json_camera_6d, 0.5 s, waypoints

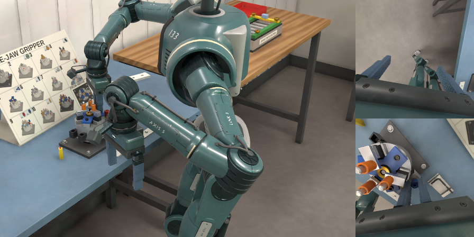R -275 -40 1795, -3 87 48, -43 -45 78, 18. L -125 126 1226, -2 87 49, -58 -41 71, 110. Base. Camera 945, 3 -87 -48
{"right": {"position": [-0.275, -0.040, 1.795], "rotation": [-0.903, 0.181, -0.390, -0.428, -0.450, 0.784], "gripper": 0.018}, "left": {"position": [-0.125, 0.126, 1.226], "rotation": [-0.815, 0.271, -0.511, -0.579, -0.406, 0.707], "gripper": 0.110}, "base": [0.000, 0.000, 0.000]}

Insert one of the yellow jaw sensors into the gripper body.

{"right": {"position": [-0.274, -0.045, 1.792], "rotation": [-0.904, 0.180, -0.389, -0.427, -0.449, 0.785], "gripper": 0.033}, "left": {"position": [-0.125, 0.126, 1.226], "rotation": [-0.821, 0.264, -0.506, -0.570, -0.415, 0.709], "gripper": 0.110}, "base": [-0.001, 0.000, 0.000]}
